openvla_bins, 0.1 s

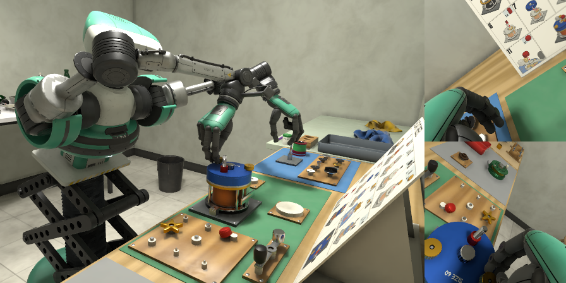R 14 39 806, -6 96 26, -57 18 -80, 0, tips 6 55 116, 24 61 126, 7 61 126, -10 42 58, -22 41 53. L 221 -6 961, -5 97 25, -89 -16 42, 29, tips 15 -24 124, 24 -69 125, 6 -69 125, -10 -40 66, -22 -40 59. Base. Camera 356, 5 -97 -25

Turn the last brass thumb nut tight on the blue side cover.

128 128 129 127 137 131 37 128 125 128 128 131 127 128 131 127 128 128 129 128 128 129 128 128 128 128 128 128 78 128 128 128 128 128 128 128 128 128 128 128 128 128 128 128 128 128 128
